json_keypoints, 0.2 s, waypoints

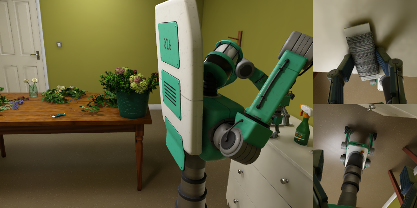R 400 -16 1073, 0 0 -100, 0 -100 0, 116. L 603 213 875, 0 0 -100, 15 -99 0, 39. Base. Camera -423 -905 1474, 23 92 -30, 97 -24 3
{"right": {"points": [400.6, -16.0, 1193.0, 400.3, 51.8, 1072.9, 400.4, -84.2, 1073.1]}, "left": {"points": [602.5, 213.3, 994.7, 607.0, 183.8, 874.8, 598.2, 242.4, 874.7]}, "base": [0.0, 0.0, 0.000]}

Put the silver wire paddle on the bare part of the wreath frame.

{"right": {"points": [400.6, -16.2, 1193.0, 400.4, 51.7, 1072.9, 400.5, -84.3, 1073.1]}, "left": {"points": [601.8, 213.9, 1018.9, 605.6, 189.2, 898.9, 598.2, 238.4, 898.9]}}
